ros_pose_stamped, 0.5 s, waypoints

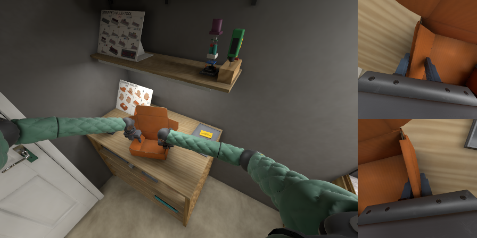R 769 -30 21, 25 -8 -96, -31 -95 0, 16. L 837 194 61, 15 -10 -98, -32 -95 5, 37. Base. Camera 148 -10 852, 74 -12 -66, -16 -99 0
right_pose: {position: {x: 0.7694, y: -0.0295, z: 0.0208}, orientation: {x: 0.979, y: -0.155, z: 0.131, w: 0.020}}
right_gripper: {position: 0.0159}
left_pose: {position: {x: 0.8372, y: 0.1945, z: 0.0605}, orientation: {x: 0.984, y: -0.157, z: 0.081, w: 0.038}}
left_gripper: {position: 0.0370}
base: {forward: 0.0000, left: 0.0000, turn_left: 0.000}

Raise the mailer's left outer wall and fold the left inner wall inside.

right_pose: {position: {x: 0.7679, y: -0.0321, z: 0.0106}, orientation: {x: 0.978, y: -0.151, z: 0.144, w: 0.022}}
right_gripper: {position: 0.0149}
left_pose: {position: {x: 0.8472, y: 0.1940, z: 0.0349}, orientation: {x: 0.979, y: -0.158, z: 0.130, w: 0.021}}
left_gripper: {position: 0.0304}
